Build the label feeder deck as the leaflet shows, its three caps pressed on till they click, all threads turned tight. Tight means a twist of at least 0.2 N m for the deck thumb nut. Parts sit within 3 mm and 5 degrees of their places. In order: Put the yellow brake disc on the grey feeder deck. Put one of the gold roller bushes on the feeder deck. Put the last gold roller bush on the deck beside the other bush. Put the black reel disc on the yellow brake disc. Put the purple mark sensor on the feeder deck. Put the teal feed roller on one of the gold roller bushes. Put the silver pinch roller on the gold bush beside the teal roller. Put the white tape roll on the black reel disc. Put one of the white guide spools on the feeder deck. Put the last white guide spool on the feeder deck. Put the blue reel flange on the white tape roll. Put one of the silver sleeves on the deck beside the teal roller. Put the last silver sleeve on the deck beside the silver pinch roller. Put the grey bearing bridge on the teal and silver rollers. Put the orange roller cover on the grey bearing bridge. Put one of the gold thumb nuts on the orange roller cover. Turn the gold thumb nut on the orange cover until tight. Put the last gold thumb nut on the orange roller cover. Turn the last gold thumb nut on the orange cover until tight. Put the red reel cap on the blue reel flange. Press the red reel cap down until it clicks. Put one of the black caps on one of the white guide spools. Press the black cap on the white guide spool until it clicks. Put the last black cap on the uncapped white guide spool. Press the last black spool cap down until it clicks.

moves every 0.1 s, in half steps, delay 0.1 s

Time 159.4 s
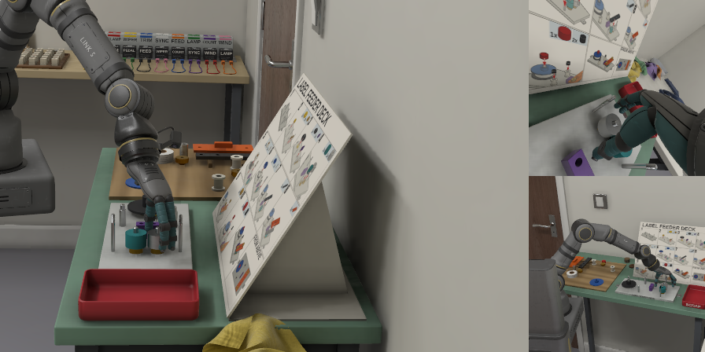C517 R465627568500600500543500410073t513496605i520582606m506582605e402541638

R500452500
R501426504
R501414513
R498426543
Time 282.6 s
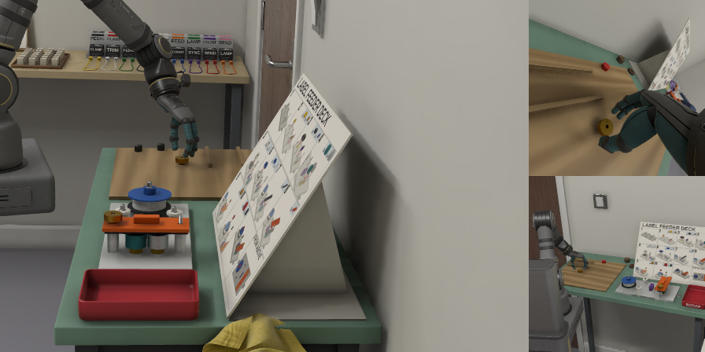C517 R464627693500600500558500418042t512512604i520567605m505567605e393532682

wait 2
R500508498t500503500i500497500m500497500
R502514499t500505500i500495500m500495500
R502520499i500495500m500495500
R502518500t500504500i500495500m501495500
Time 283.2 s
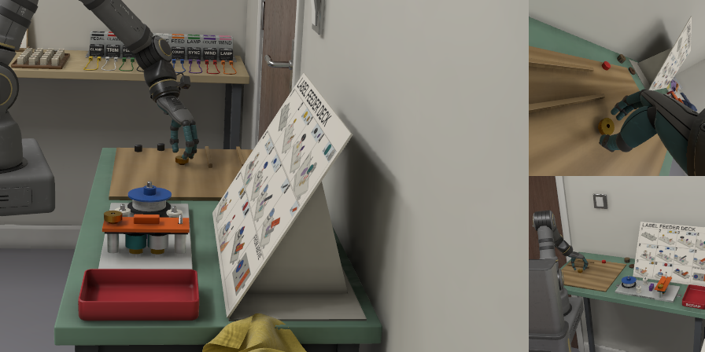C517 R464629693500600500558500419036t513515604i520563605m505563605e393532682

R500514500t500504500i500495500m501495500
R500510500i500495500m500495500
R500506498t500503500i500495500m500494500
Rt500504500i500495500m500494500
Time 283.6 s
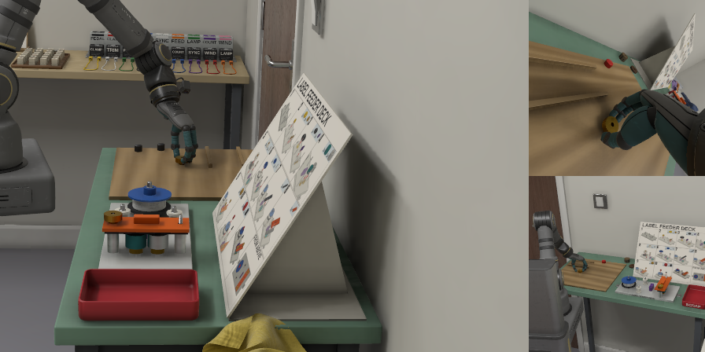C517 R464631693500600500558500419026t513519604i520557605m505558606e395533683

Ri500495500m500494500
Rt500499500i500494500m500500499
Rt500503500i500499500m500498499
Rt501509498i500498499m500497498
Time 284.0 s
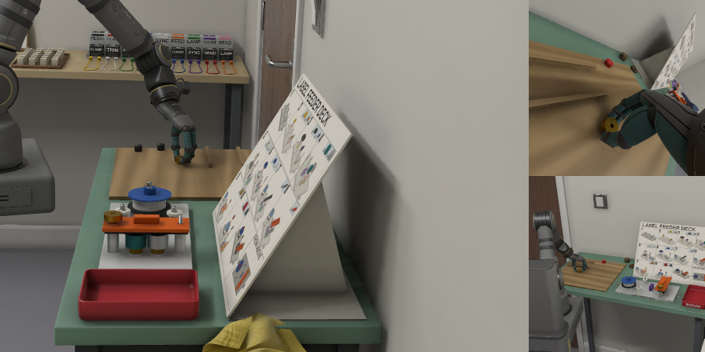C517 R464631693500600500558500419023t513518605i520553606m506554605e395533683

Rt501512497i499498498m500495498
R500496498t501509498m500496499
R501480488i499495499m499495499
R503462470
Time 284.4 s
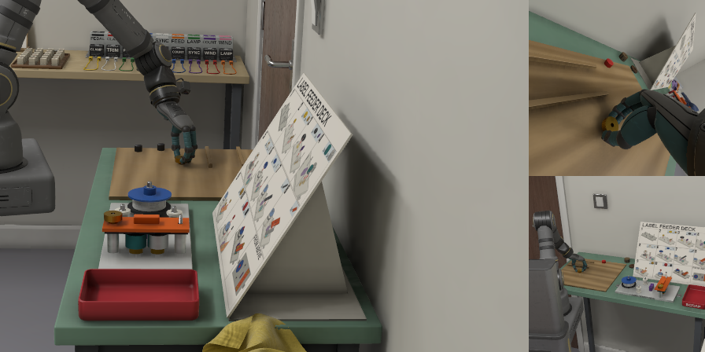C517 R464631693500600500558500419021t513521604i520554605m506554605e395533683

R506454438m500494498
R508456405
R511464377t500509498m500495498
R510472363t500511498m499494498
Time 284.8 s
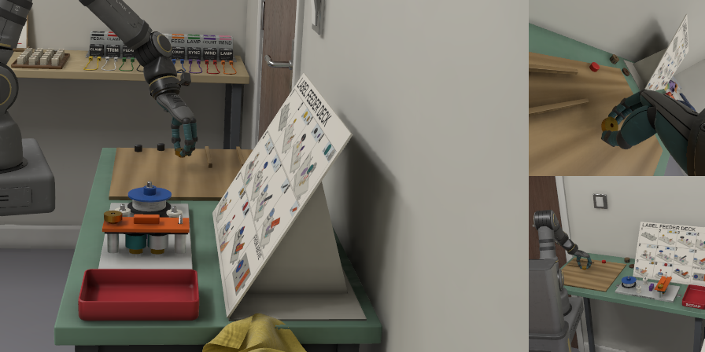C517 R465625685500600500558500419021t513520604i520553606m506553606e391531678

R511478357t500512497i499494498
R511482357
R511482357
R511482357
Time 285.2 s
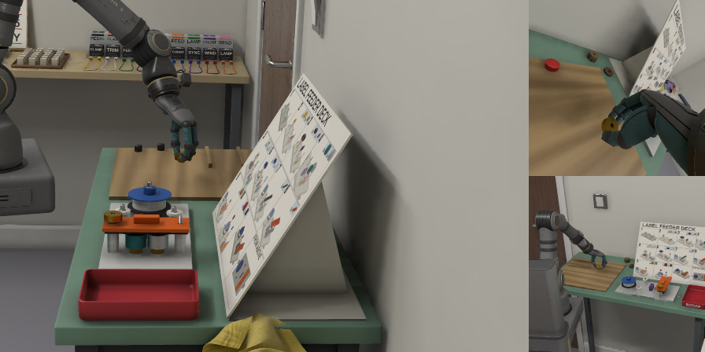C517 R467621659500600501558501419020t513521604i520553605m505553606e386528670

R510482354
R511482357
R511480357
R511480357
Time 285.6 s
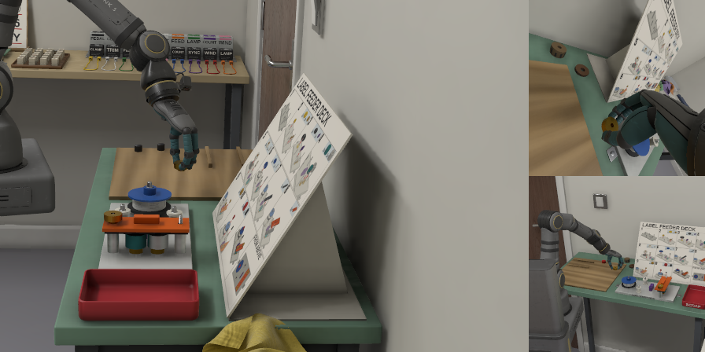C517 R468618635499600501558501419020t513521604i520553605m505553606e386528666

R510480354
R512482355
R512482355
R511482357
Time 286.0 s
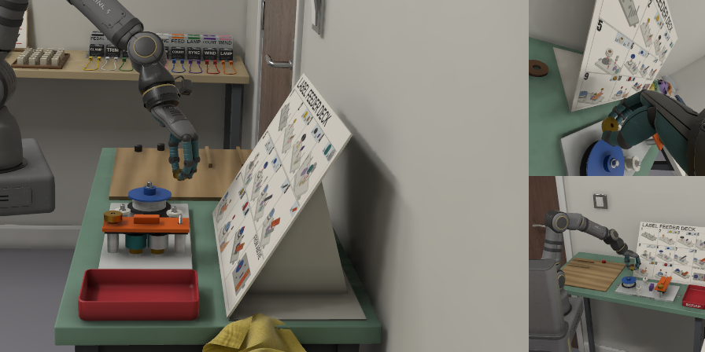C517 R470615611500600501558501418020t513521604i520553605m505553606e391529662

R511480357
R511482359
R509486365
R509494377e528536426
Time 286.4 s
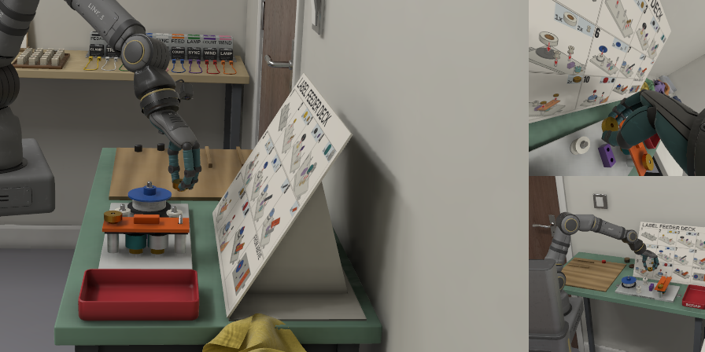C517 R472611587500600501558501418020t513521604i520553605m505553606e398533654

R507508401
R504518429
R503518460
hold
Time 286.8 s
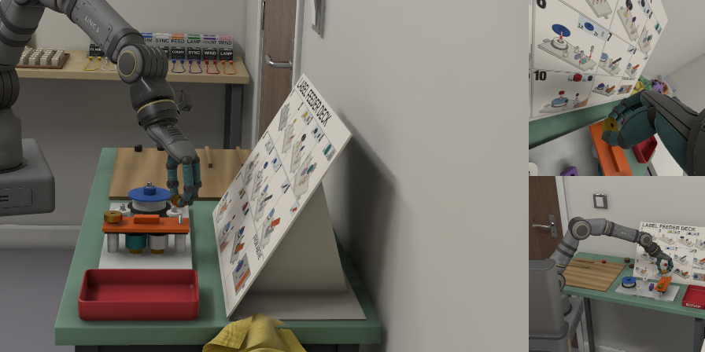C517 R473613570499600501558501419020t513521604i520553605m505553606e403539642

hold
hold
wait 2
R500500498
R503502497
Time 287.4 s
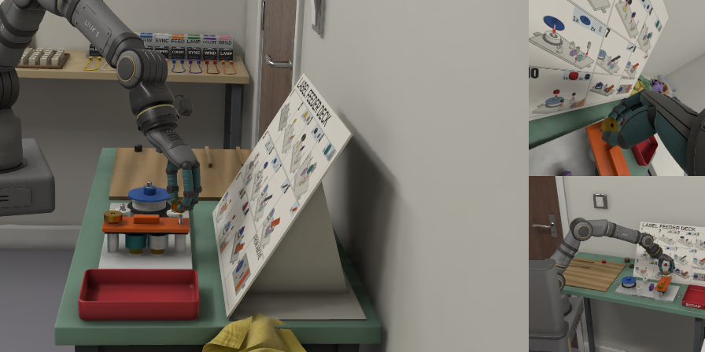C517 R473614569500600500558500419020t513521604i520553605m505553606e404541641

R503506497
R502512499
R502516500
R500520502
